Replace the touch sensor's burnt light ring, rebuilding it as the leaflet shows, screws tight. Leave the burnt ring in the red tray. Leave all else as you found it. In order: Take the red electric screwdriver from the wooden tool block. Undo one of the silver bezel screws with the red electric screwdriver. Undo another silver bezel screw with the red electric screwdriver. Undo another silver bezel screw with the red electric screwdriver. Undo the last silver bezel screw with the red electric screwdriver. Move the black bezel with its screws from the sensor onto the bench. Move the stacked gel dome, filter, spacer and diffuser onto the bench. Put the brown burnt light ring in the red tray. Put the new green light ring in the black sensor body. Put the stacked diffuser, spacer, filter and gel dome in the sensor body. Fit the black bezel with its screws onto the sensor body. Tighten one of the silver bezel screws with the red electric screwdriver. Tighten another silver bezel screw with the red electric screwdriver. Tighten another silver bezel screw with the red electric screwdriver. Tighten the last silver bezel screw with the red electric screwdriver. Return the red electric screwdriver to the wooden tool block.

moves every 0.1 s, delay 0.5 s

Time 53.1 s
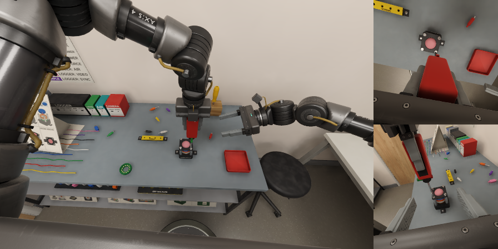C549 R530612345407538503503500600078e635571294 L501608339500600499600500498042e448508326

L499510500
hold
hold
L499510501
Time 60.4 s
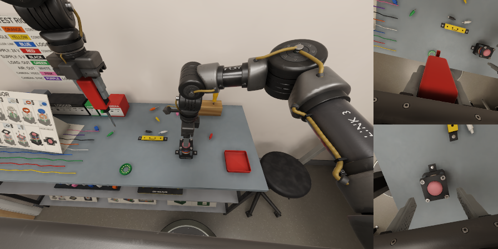C550 R496634345497600500502500600078e551543328 L426573341500600499600500498042e385491296

hold
hold
hold
R502500499 L501498499
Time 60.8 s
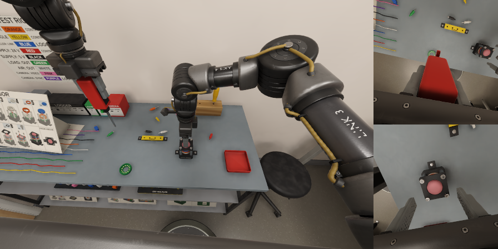C550 R495634345500600500502500600078e549541327 L426573341500600499600500498042e384491296

hold
hold
hold
R500506499
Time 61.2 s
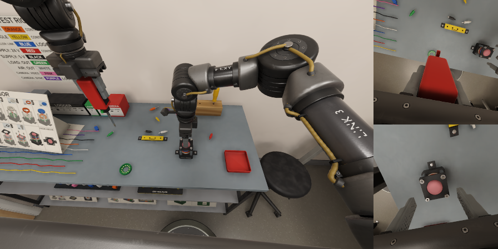C550 R495634345500600500502500600078e549541327 L426573341500600499600500498042e384491296

R500513499
R500520498500501500500
R500523498
R500524498
R500520500
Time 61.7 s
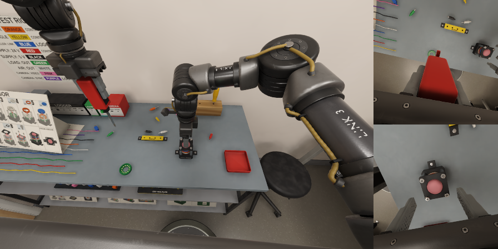C550 R496634345500600500502500600078e549542327 L426573341500600499600500498042e384491296

R500515500
R500510500
R501506499
hold
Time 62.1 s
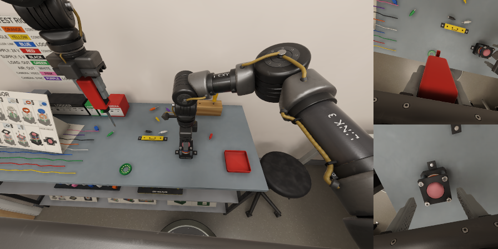C550 R496642344500600500503500600078e548548328 L426573341500600499600500498042e384491296

hold
R500499500500500500495
hold
R500500500500500500495
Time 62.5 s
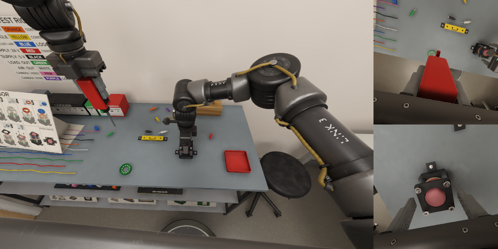C550 R496648344500600500503500600078e547551328 L426573341500600499600500498042e384491296

R500500499
R500500499500500500495
hold
R500499500500500500495
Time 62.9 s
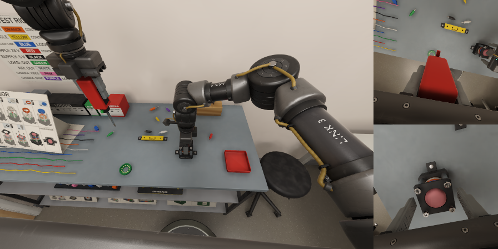C550 R496648344500600500503500600073e547551328 L426573341500600499600500498042e384491296

hold
hold
hold
R501488499
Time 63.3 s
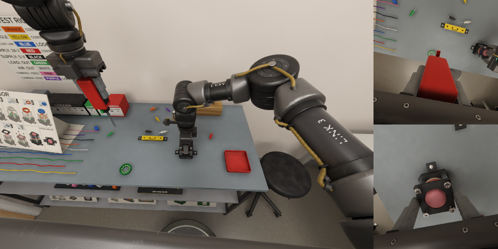C550 R496648344500600500503500600064e547551328 L426573341500600499600500498042e384491296

R502477498
R509472491
R517477482
R528487471
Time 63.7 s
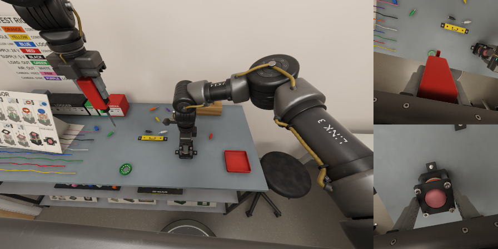C550 R496648344500600500503500600064e547551328 L426573341500600499600500498042e384491296

R535496464500499500500
R539504461
R537511462
R529525469
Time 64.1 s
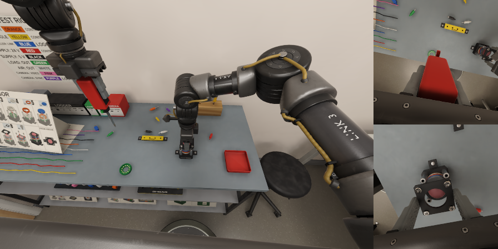C550 R499639341500600500503500600064e553545328 L426573341500600499600500498042e385491296

R521538478
R511548488
R504549495
R500541499
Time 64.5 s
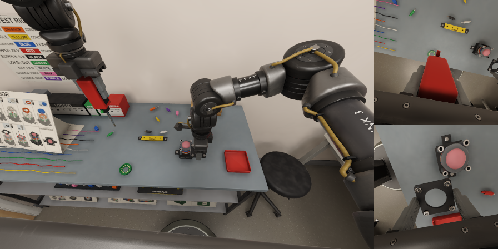C550 R512640327500600501502499600064e567545328 L426573341500600499600500498042e384491296

R500531500
R500521500
R500514499
R500506500
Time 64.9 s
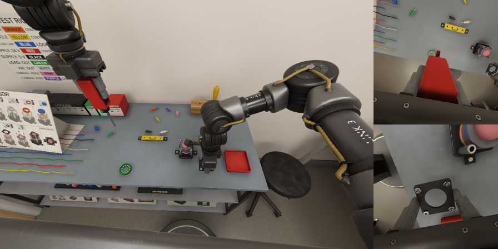C550 R518657321500600500502500600064e570559328 L426573341500600499600500498042e384491296

hold
hold
R501502500500500500511
hold
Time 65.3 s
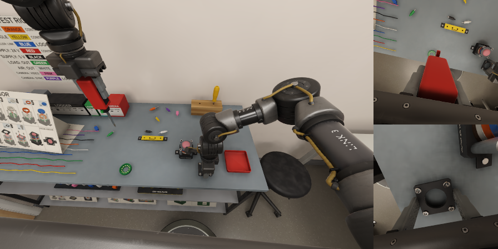C550 R518666321500600500502500600064e570566328 L426573341500600499600500498042e384491296

hold
R500502499
hold
hold
R500491499
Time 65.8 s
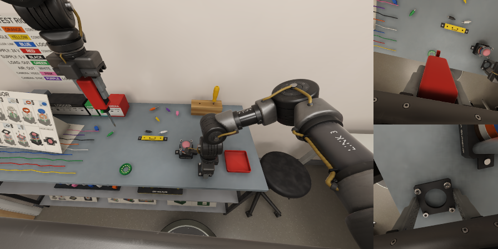C550 R518667321500600500502500600069e570567328 L426573341500600499600500498042e384491296

R500478499
R500462500
R500453500e502460503
R500449500
R498449503500500500495
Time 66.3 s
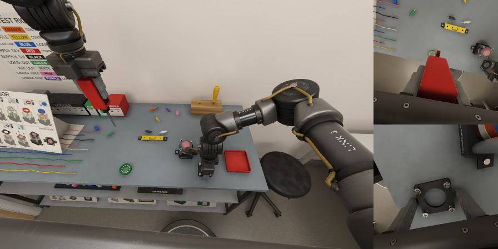C550 R518666321500600500502500600075e570566328 L426573341500600499600500498042e384491296

R488459512
R477472523
R469488532
R465498536
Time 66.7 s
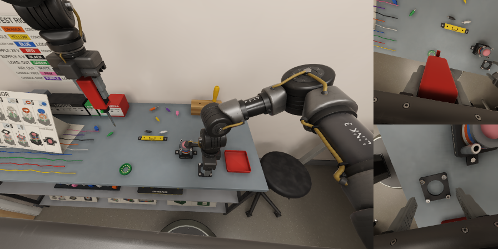C550 R518649321500600500502500600075e571552329 L426573341500600499600500498042e384491296

R465503536500501500500
R467504533
R475503525
R483503518
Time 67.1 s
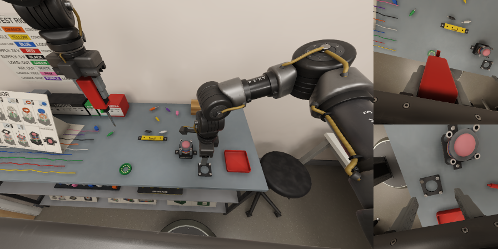C550 R510637329500600500502500600070e565543328 L426572341500600499600500498042e384491296

R492502510
hold
hold
hold
